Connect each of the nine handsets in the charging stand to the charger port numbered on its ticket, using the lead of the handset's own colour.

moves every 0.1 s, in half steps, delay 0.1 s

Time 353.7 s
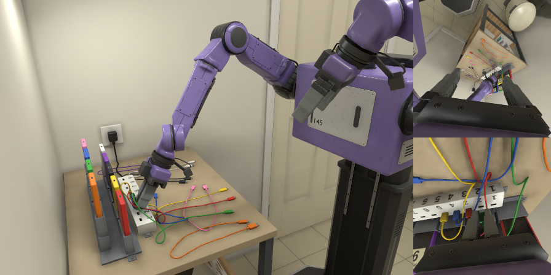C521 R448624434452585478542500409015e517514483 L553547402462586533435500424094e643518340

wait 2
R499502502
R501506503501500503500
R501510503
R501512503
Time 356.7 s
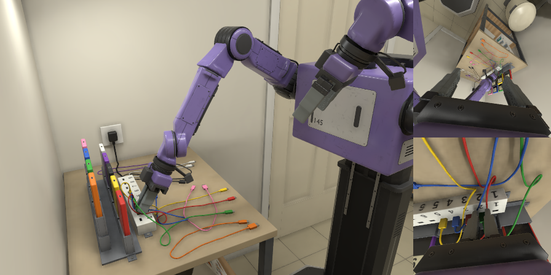C521 R449628435451584478542501409015e520517476 L553547402462586533435500424094e643518340

R502500501501500498508
R515482506
R533462514501500498504
R555448515502500494500
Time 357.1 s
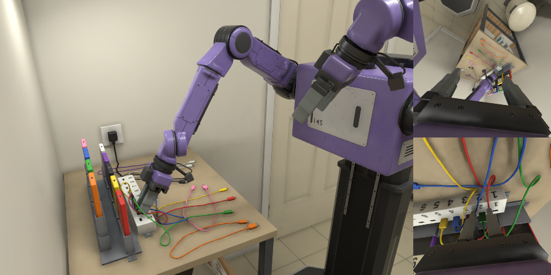C521 R450626435452585478542501409027e521514477 L552547402462586533435500424094e643518340

R575446508506500485500
R595456497514502467500
R615466486524500449500
R629470477527500436500
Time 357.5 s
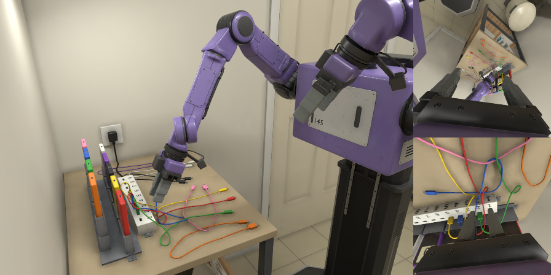C521 R464619436463592484541501409027e519508491 L553547402462586533435500424094e643518340

R642472471530498428500
R648478469531498426500
R650488468531496426500e473548476
R648504469531498426500e473560456
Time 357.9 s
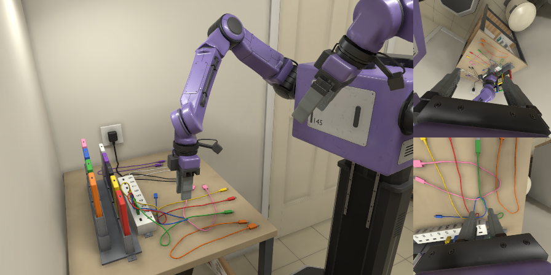C521 R487615432500600501541501409027e515512494 L553547402462586533435500424094e643518340

R642520471531498426500
R641530471531500426500
R639536470531500426500
R631540473531500426500
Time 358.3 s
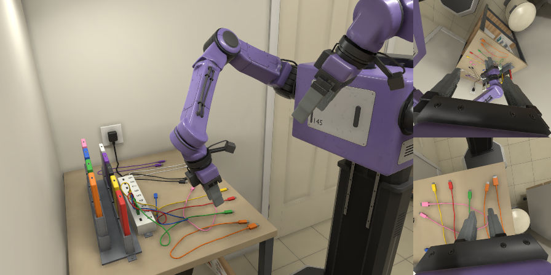C521 R510619427539590519542501409027e511524483 L553547402462586533435500424094e643518340

R615542479530500428500
R590548488530500428500
R564550497529500432500
R539538501521500450500
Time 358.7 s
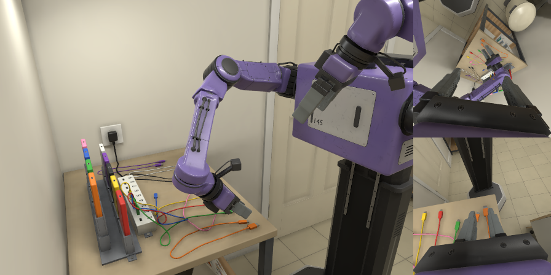C521 R526626425570563533542500409027e511545472 L553547402462586533435500424094e643518340

R519522502
R508508501
hold
hold
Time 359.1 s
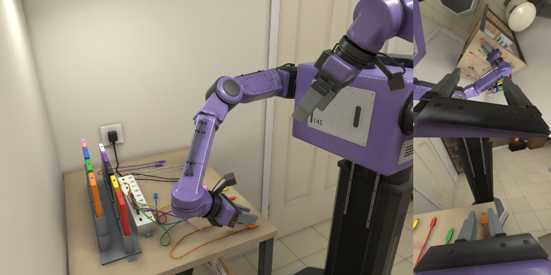C521 R528629425577553536542500409027e512553469 L553547402462586533435500424094e643518340

hold
hold
R504522502
R507540503501500503500
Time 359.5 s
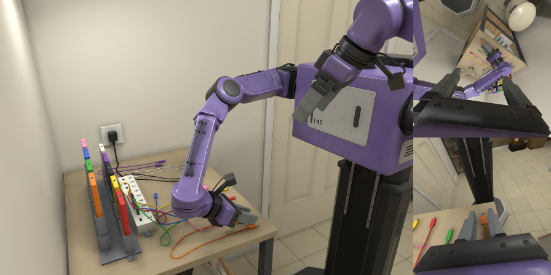C521 R528630425577553536542500409027e512553469 L553547402462586533435500424094e643518340

R507546503
R506534502
hold
R502512501500502500472
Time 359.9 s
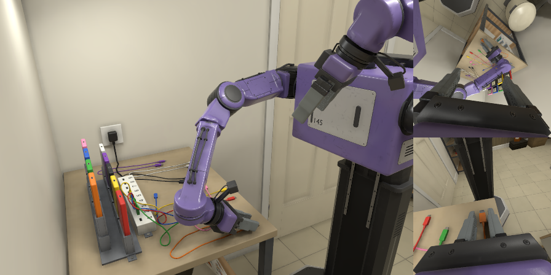C521 R529635425576553536542501409027e513557468 L553547402462586533435500424094e643518340

hold
R504512500500500500500
hold
R504508502
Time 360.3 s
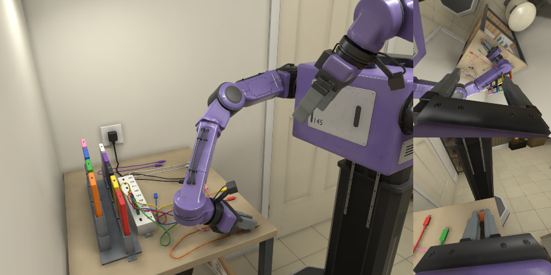C521 R529635425577553536542502409015e514557468 L553547402462586533435500424094e643518340

R502488501e493486512
R496466498498500506500
R486442496489500521500
R470428498481500540500
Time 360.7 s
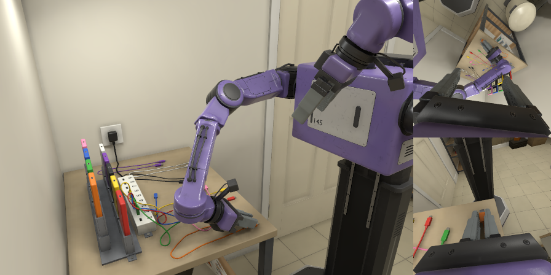C521 R528631425575556535542502409015e512552470 L553547402462586533435500424094e643518340

R445432501476500553500
R420442505473500558500
R392458509472500560500e499400558
R372468511472498562500
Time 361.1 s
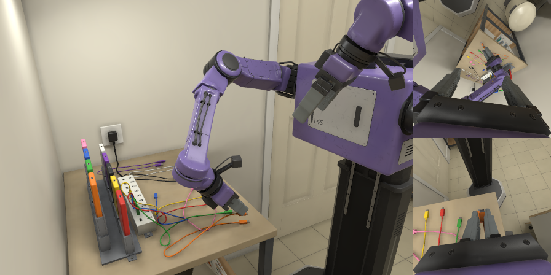C521 R517621425553581525541501409015e511531478 L553547402462586533435500424094e643518340

R360472512472498562500
R356474513472498562500
R356478513472500562500
R354482512472500562500e506458548
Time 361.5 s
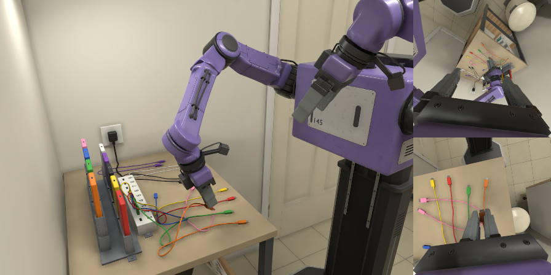C521 R494617427522597511542501409015e512521486 L553547402462586533435500424094e643518340

R353486514472500562500
R351488513472498562500
R357492509471498564500
R368500505471500564500
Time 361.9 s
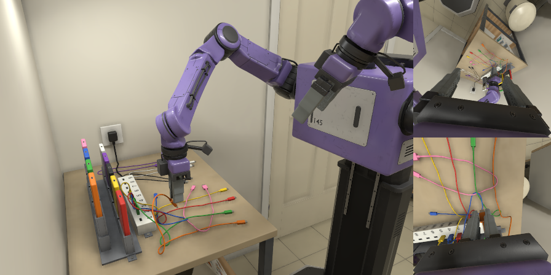C521 R470615429489599495542500409015e513516493 L553547402462586533435500424094e643518340

R386514497471500564500
R408528491472500560500e538482431
R439540489479498545500e539496414
R465542490486498529500
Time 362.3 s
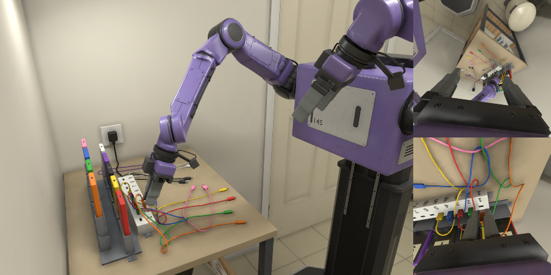C521 R454619428457588481542500409015e517513485 L553547402462586533435500424094e643518340

R483534493
hold
R496510500
hold
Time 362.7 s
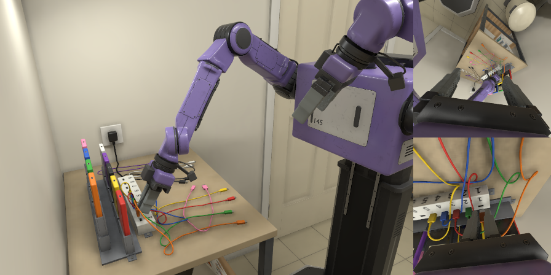C521 R452623427452585478542500409015e520515478 L553547402462586533435500424094e643518340

hold
hold
R502502501
R504504502501500498500
R507506505503500497500
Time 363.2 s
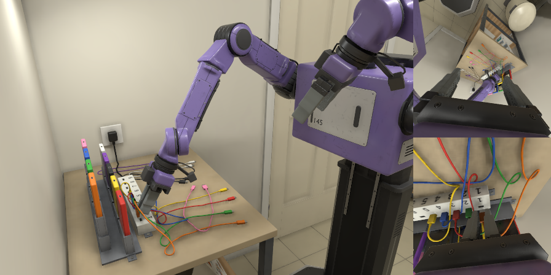C521 R452624427452585478542500409015e520515478 L553547402462586533435500424094e643518340

R505508504
R503510503502500496500
R502512501
R500512500
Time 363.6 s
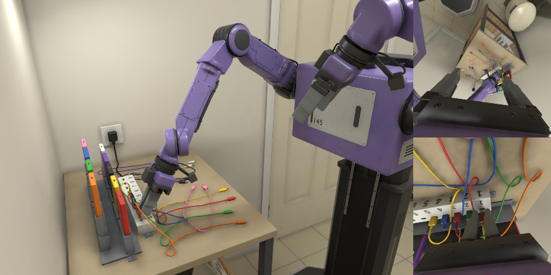C521 R452625428454586479542500409015e518516479 L553547402462586533435500424094e643518340

R500514500500500500500
R500518500
R500520500
R499522502
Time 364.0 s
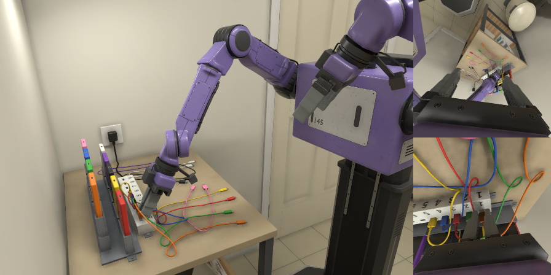C521 R452626428453586478542500409015e519516477 L553547402462586533435500424094e643518340

R499526502
R501530503
R501532503
R497502501501500498500
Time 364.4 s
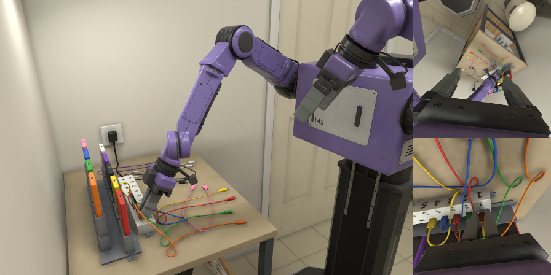C521 R452627428452585478542500409015e520517475 L554547402462586533435500424094e643518340

hold
R498496499501500498500
hold
hold
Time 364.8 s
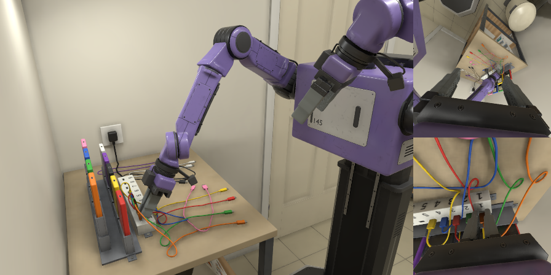C521 R452627428453586478542500409015e519517477 L553547402462586533435500424094e643518340

hold
R502498501501500498500
R501502503
hold
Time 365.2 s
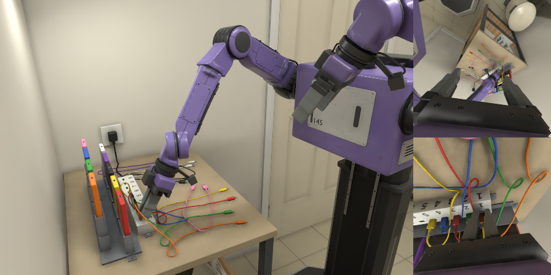C521 R452627428454586479542500409015e519517478 L553547402462586533435500424094e643518340

hold
hold
hold
Re494502508
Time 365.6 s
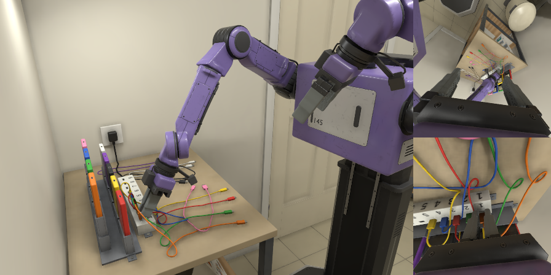C521 R452627428454586478542500409015e519517477 L553547402462586533435500424094e643518340

Re484506523
Re472510540
Re462516553
Re457522564
